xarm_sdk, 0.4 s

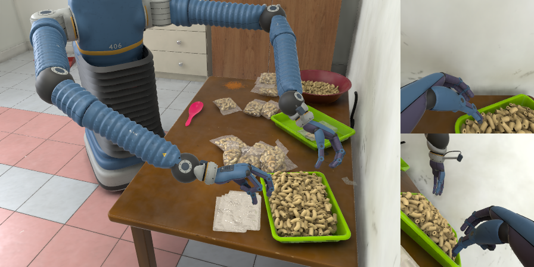R 1088 159 511, 44 50 -74, 34 68 66, 37, tips 15 16 144, 23 68 142, 6 68 142, -9 31 71. L 1058 435 506, 61 -35 -71, -44 -89 5, 38, tips 15 -15 144, 23 -67 142, 6 -68 142, -10 -69 138. Camera 1728 -309 1225, -77 35 -53, 43 90 -5
right.set_servo_cartesian([1087.7, 158.8, 510.8, 138.6, 7.4, 147.1])
right.set_gripper_position(270)
right.move_thumb(15.1, 15.9, 144.4)
right.move_index(23.4, 67.9, 142.3)
right.move_middle(6.4, 67.7, 142.4)
right.move_ring(-8.8, 31.5, 70.5)
left.set_servo_cartesian([1057.6, 434.5, 505.6, 175.7, -44.6, -23.4])
left.set_gripper_position(277)
left.move_thumb(14.6, -14.9, 144.3)
left.move_index(23.4, -67.5, 141.7)
left.move_middle(6.1, -68.2, 141.8)
left.move_ring(-10.4, -68.5, 137.5)

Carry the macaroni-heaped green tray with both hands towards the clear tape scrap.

right.set_servo_cartesian([1092.5, 158.5, 502.1, 138.7, 7.7, 146.9])
right.set_gripper_position(269)
right.move_thumb(15.0, 14.7, 144.0)
right.move_index(23.4, 68.3, 141.7)
right.move_ring(-8.8, 31.5, 70.6)
left.set_servo_cartesian([1061.1, 431.5, 499.8, 175.8, -44.8, -23.3])
left.set_gripper_position(275)
left.move_thumb(14.7, -14.5, 144.0)
left.move_index(23.5, -67.6, 141.8)
left.move_middle(6.1, -67.4, 141.7)
